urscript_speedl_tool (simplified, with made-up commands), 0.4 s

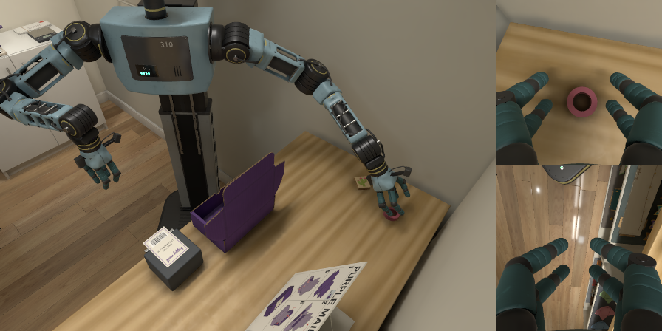R -437 704 651, 0 100 0, 81 0 -59, 23, tips 18 -20 131, 19 20 131, -19 20 131, -19 -20 131. L 484 802 635, 57 74 -35, -52 0 -85, 68, tips 19 42 131, 19 -42 131, -19 -42 131, -19 42 131. Base. Camera 865, 0 70 71, 100 0 0

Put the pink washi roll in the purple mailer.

right: speedl(in_tool([0.000, 0.000, 0.000, 0.00, 0.00, 0.00]), a=5)
right: rq_move(201)
right: set_thumb([0.000, 0.000, 0.000])
right: set_index([0.000, 0.000, 0.000])
right: set_middle([0.000, 0.000, 0.000])
right: set_ring([0.000, 0.000, 0.000])
left: speedl(in_tool([-0.034, 0.007, 0.052, 0.00, 0.00, 0.00]), a=5)
left: rq_move(127)
left: set_thumb([0.000, -0.017, 0.000])
left: set_index([0.000, 0.023, 0.000])
left: set_middle([0.000, 0.024, 0.000])
left: set_ring([0.000, -0.026, 0.000])
set_base([0.000, 0.000, 0.000])
